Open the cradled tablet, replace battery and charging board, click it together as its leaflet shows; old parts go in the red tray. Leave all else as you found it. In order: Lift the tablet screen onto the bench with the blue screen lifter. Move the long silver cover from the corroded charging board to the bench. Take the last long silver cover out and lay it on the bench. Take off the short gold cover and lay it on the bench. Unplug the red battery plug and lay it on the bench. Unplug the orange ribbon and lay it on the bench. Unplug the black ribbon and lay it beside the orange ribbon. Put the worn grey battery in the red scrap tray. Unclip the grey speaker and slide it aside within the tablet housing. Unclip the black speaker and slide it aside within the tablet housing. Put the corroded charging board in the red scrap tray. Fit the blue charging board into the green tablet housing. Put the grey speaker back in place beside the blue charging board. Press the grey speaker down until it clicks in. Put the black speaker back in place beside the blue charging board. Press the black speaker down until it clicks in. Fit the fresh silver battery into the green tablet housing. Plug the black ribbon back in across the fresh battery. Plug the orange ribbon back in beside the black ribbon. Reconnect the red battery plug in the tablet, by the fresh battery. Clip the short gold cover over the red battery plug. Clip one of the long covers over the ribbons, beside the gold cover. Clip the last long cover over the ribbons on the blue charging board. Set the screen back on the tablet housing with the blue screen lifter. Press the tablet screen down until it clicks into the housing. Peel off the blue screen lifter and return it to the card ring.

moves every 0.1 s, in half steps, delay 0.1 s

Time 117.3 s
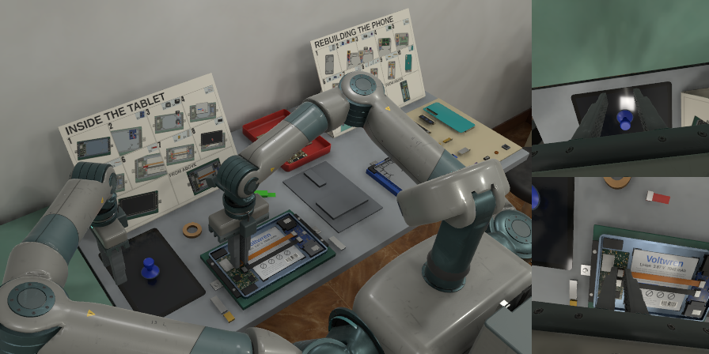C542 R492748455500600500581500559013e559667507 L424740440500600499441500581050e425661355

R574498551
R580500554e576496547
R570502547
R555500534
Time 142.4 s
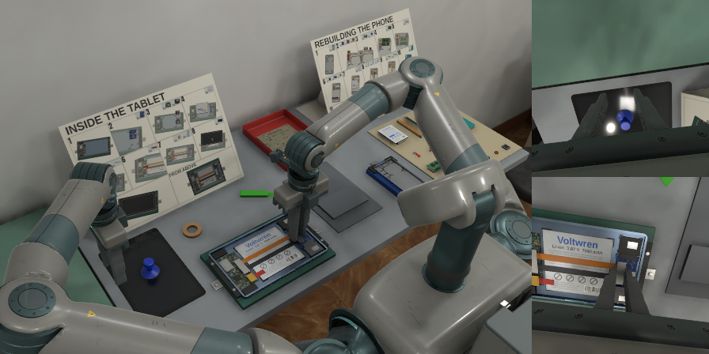C542 R527749477500600500581500559015e595667526 L425740439500600499441500581050e425661355

R502520498
R502518498
R502510500
R502504500
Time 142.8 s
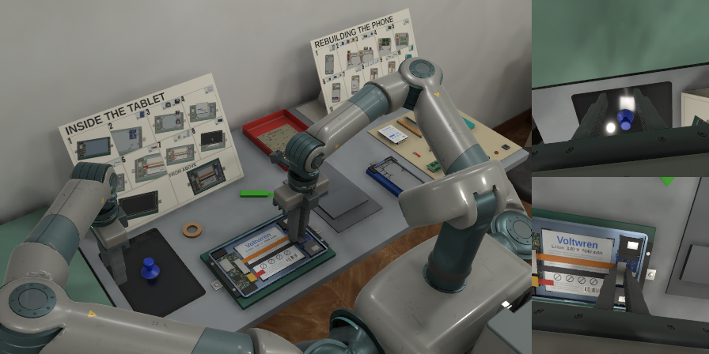C542 R527749477500600500581500559015e595668526 L425740439500600499441500581050e425661355

R502502500
hold
hold
R502498500
hold
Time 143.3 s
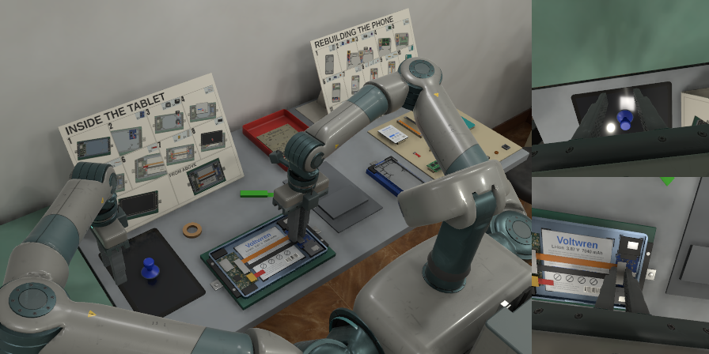C542 R527749477500600500581500559015e595668526 L425740440500600499441500581050e425661355

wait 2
R502498500500500500512
hold
L504498502
R502494498 L529498517
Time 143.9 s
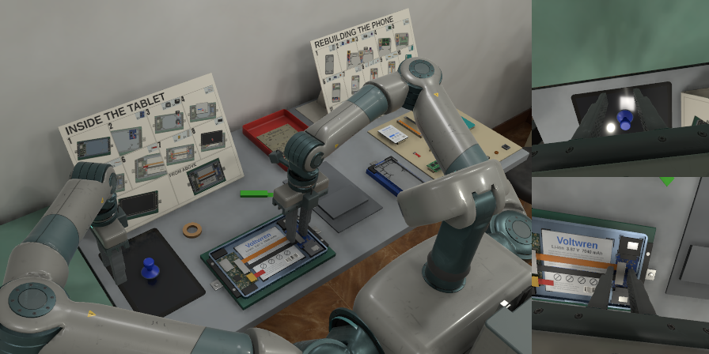C542 R527749477500600500581500559027e595668526 L424740440500600499441500581050e425661355

R504486500 L560500541
R517474523 L586506558
R534462552 L593516564e512484583
R554462584 L574536549e507500566
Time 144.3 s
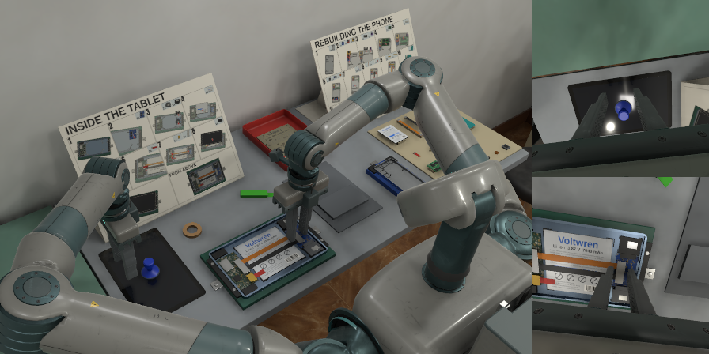C542 R527748478500600500581500559027e596667526 L432740445500600499441500581050e426660361

R567468605 L545552528e502512544
R573478615 L518548509
R573480615e616514511
R564484601502500500500e598510506 L502508498
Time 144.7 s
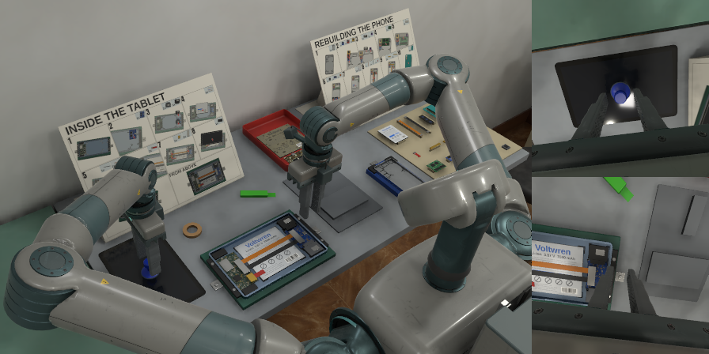C542 R537742494500600499581500559027e614667529 L441747451500600499441501581050e426660370

R555486580
R536492552
hold
hold
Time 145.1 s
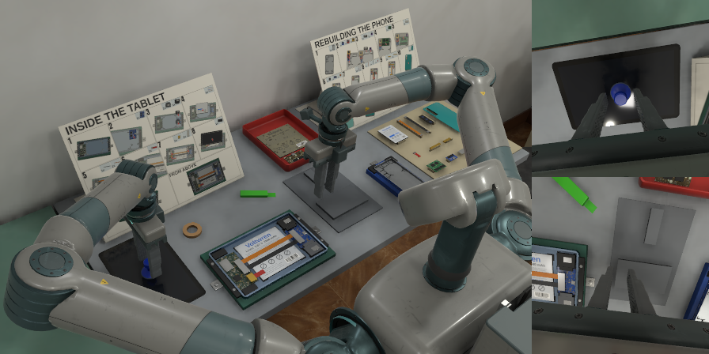C542 R546740509499600500581501559027e629668530 L441749451500600499441500581050e426661370

hold
hold
L502498498500500500460
L502498498500500500460
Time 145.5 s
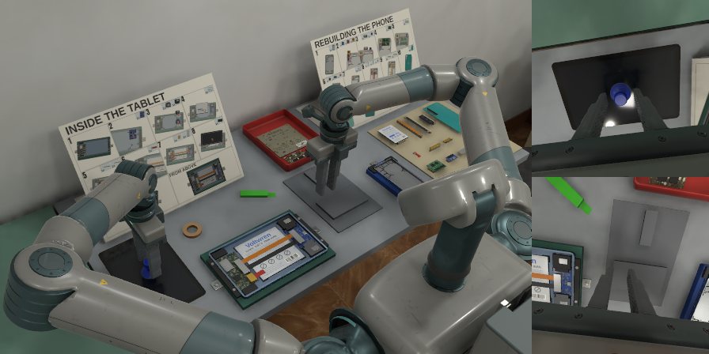C542 R547740510500600500581500559027e629669530 L441749451500600499441500581050e426661370

L502498498500500500464
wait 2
L500490500
L502480500502502500500
L508464500502512500500
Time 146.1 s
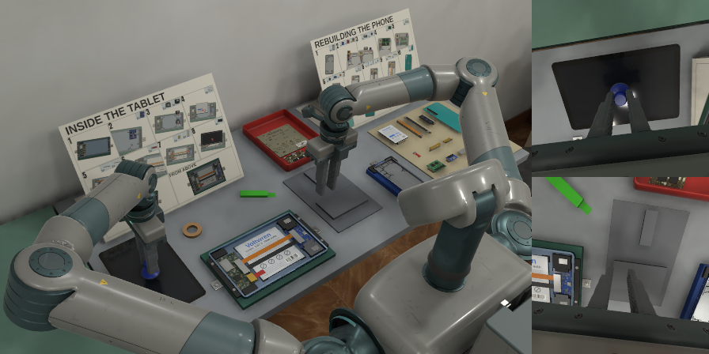C542 R547740510500600500581500559027e629669530 L441748451500600499441501581022e426661370

L520450501500526500500
L540448506500538500500
R502498500 L560454511500546500500
R502498500 L573470513500548500500
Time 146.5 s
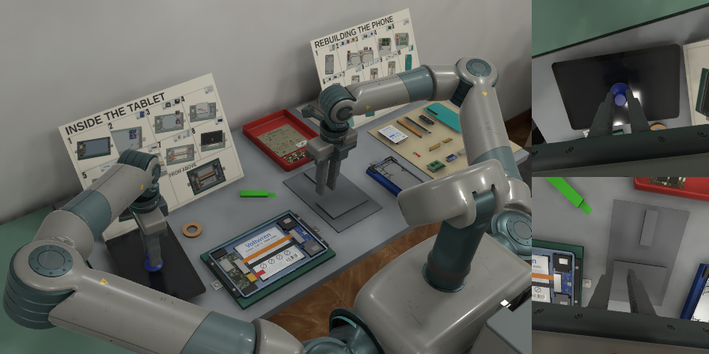C542 R547740510500600500581500559027e629669530 L445741452500600500454500589022e427658370

L581480514500550500500e516480541
L583490514500550500500
L585494514500552500500
L585496514500552500500
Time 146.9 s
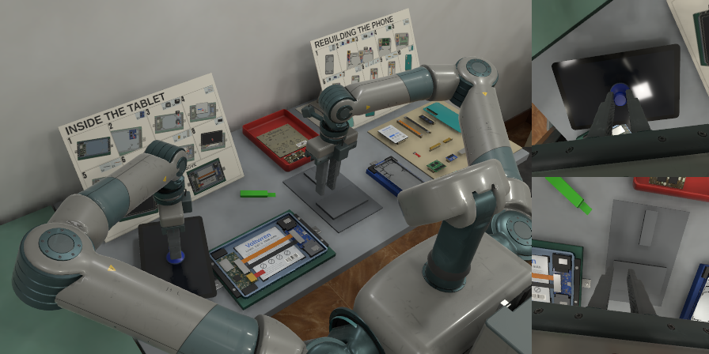C542 R547740510500600500581500559027e629669530 L458738455499600500481500598022e429655375

L585498514500550498500
L585498514500550498500
L583498514500550498500e520494555
L583496514500550500500e524490557
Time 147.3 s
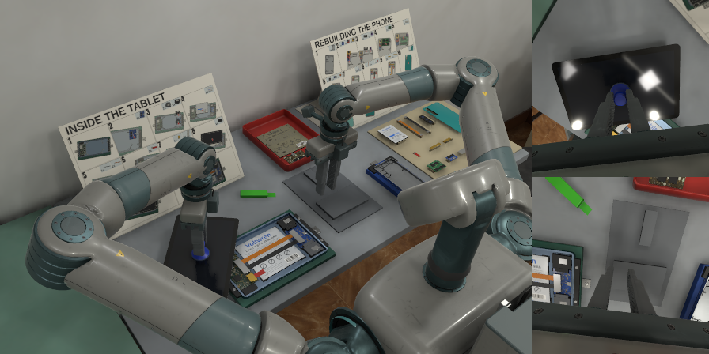C542 R547740510500600500581500559027e629669530 L472738457500600500511500599022e432654383

L585496514500550500500e525492559
L585496514500552500500e525496559
L586498512500552500500e527498559
L584498512500550498500e529498559
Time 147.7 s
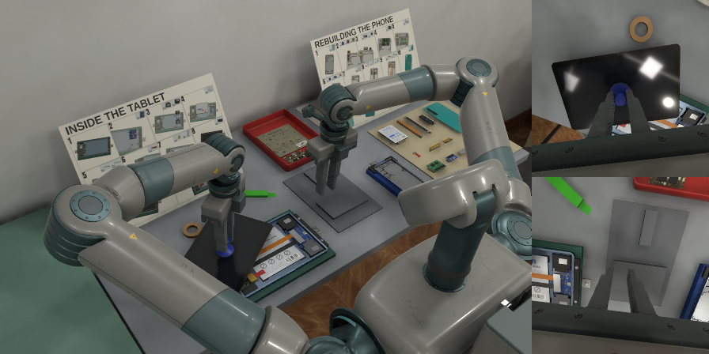C542 R547740510500600500581500559027e629669530 L486738460499600500540500592022e436652393

L584498512500550498500
L585498514500550498500
L583498514500550500500
L578502511500548500500
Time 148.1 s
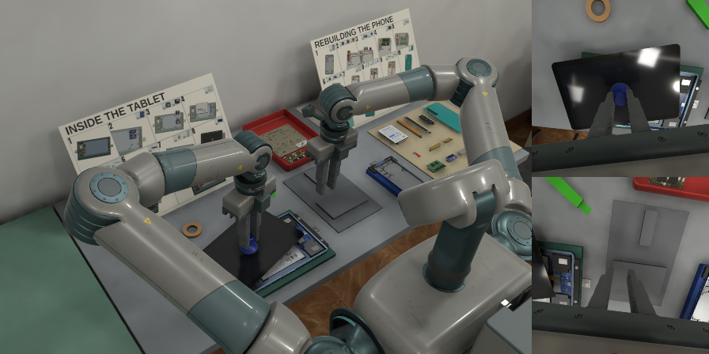C542 R547740510500600500581500559027e629669530 L500738463500600500565500576022e441652403

L568506509500542500500
L546512506500530498500e520508537
L524518503
L508516498
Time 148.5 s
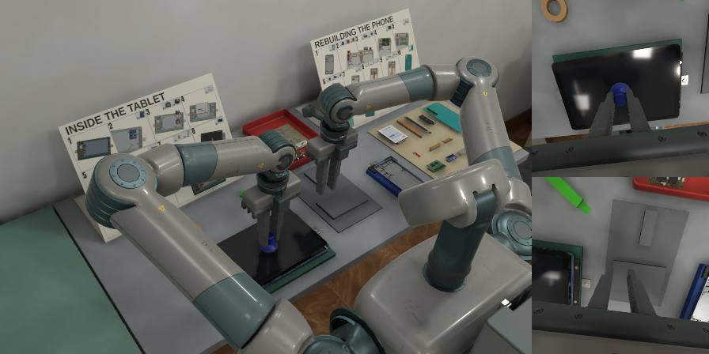C542 R547740510500600500581500559027e629669530 L510740465500600500580500560022e446652412

hold
L500502498502500500500
hold
hold
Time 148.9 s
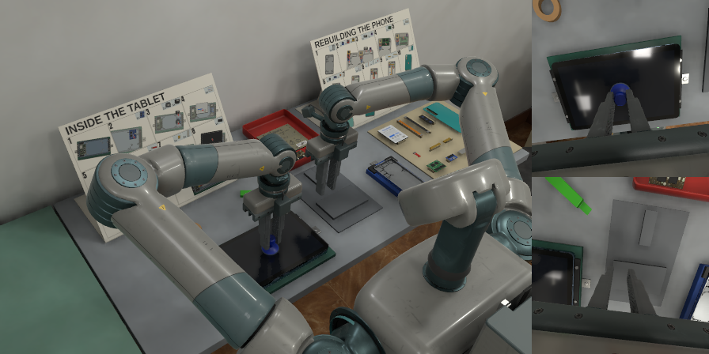C542 R547740510500600500581500559027e629669530 L511742465500600500581500559022e446653413

L500496498
hold
hold
L498496496
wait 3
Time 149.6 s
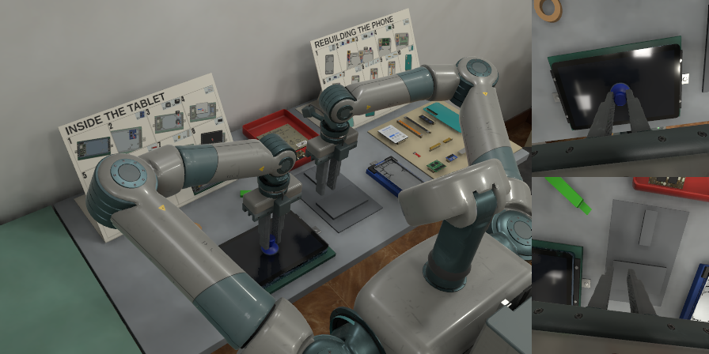C542 R547740510500600500581500559027e629669530 L510741465500600500581500559022e446653413

hold
L500502498
L500504498
L502506498
L502504498
L500502498
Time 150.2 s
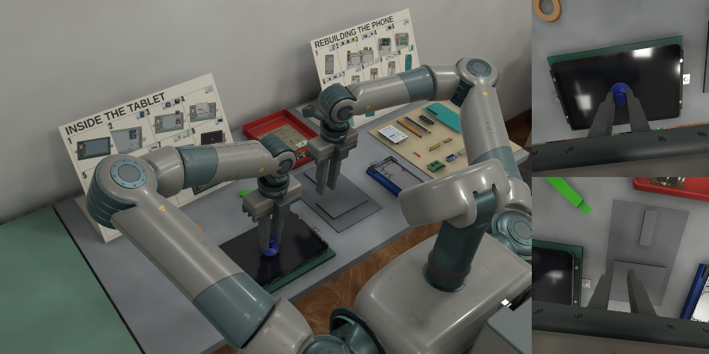C542 R547740510500600500581500559027e629669530 L510742465500600500581500559022e446654413

hold
L500498498500500500500
hold
hold
L500498498500500500540
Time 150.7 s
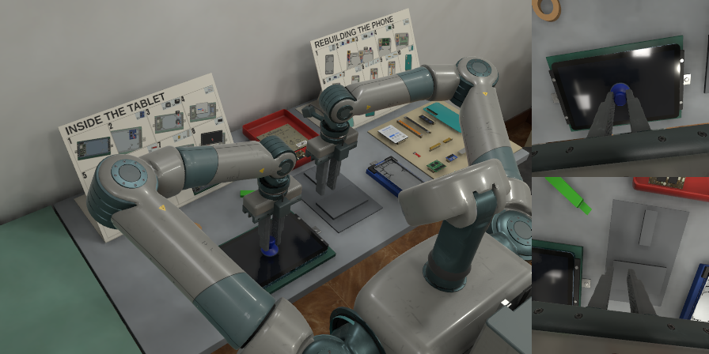C542 R547740510500600500581500559027e629669530 L510743465500600500581500559022e446654413

L500498498500500500540
L500500498500500500530
hold
hold
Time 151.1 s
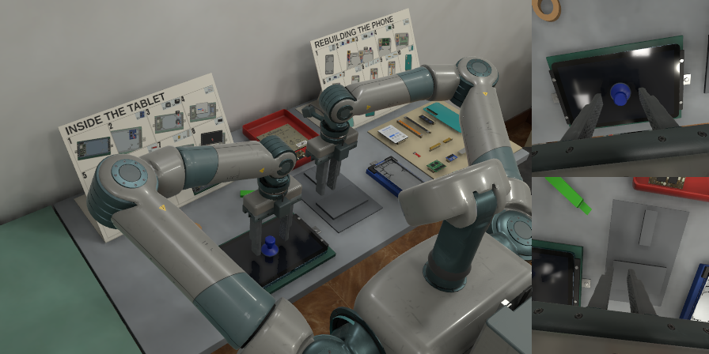C542 R547740510500600500581500559027e629669530 L510743465500600500581500559070e446654413

hold
L500502498
L500510498
L500520498
L500526498
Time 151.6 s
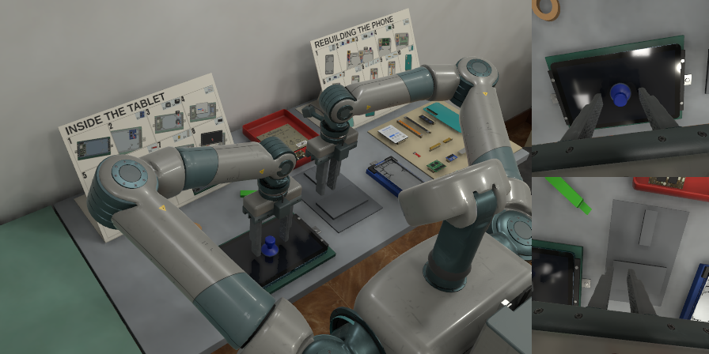C542 R547740510500600500581500559027e629669530 L510744465500600500581500559070e446654414

L500528498
L500526496
L500524498
L500526498
